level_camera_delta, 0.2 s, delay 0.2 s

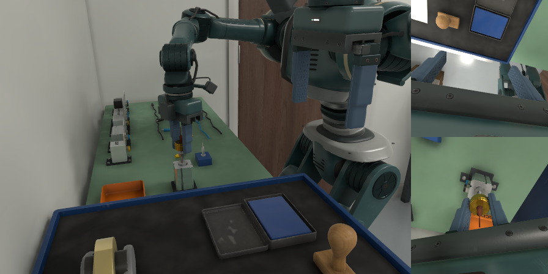R -67 307 718, 0 100 0, 67 0 -74, 31. L 154 123 414, 0 100 0, -28 0 96, 110. Base. Camera 424, -1 37 93, 100 3 0

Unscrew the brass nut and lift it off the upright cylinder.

R500500499501393500469 L500500500 B500500500
